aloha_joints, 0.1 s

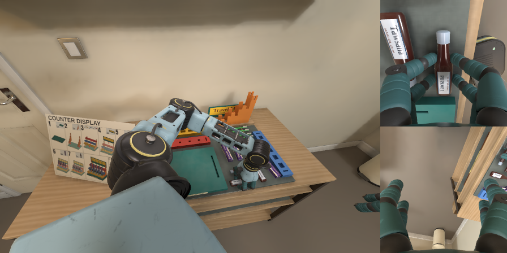R joints 89 22 -64 93 90 -115 -20, 455 -67 330, 0 0 -100, 0 100 0, 112, tips 19 -66 131, 19 66 131, -19 66 131, -19 -66 131. L joints 61 54 -85 107 68 -78 125, 425 221 27, 0 1 -100, -33 -94 -1, 15, tips 19 16 129, 19 -16 130, -19 -19 131, -19 19 130. Torso joints 705. Base. Head 63 43. Camera 91 75 631, 33 65 -68, 89 -45 0
[1.065, 0.949, -1.488, 1.867, 1.185, -1.355, 2.186, 0.14, 0.019, 0.016, 0.129, 0.019, -0.016, 0.130, -0.019, -0.019, 0.131, -0.019, 0.019, 0.130, 1.556, 0.392, -1.124, 1.622, 1.579, -2.012, -0.342, 1.00, 0.019, -0.066, 0.131, 0.019, 0.066, 0.131, -0.019, 0.066, 0.131, -0.019, -0.066, 0.131, 0.705, 0.000, 0.000, 0.000, 1.099, 0.750]

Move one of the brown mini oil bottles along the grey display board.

[1.064, 0.949, -1.488, 1.868, 1.181, -1.351, 2.187, 0.00, 0.019, 0.008, 0.127, 0.019, -0.004, 0.125, -0.019, -0.004, 0.125, -0.019, 0.004, 0.124, 1.557, 0.391, -1.124, 1.621, 1.579, -2.013, -0.342, 0.92, 0.019, -0.057, 0.131, 0.019, 0.057, 0.131, -0.019, 0.057, 0.131, -0.019, -0.057, 0.131, 0.705, 0.000, 0.000, 0.000, 1.099, 0.750]
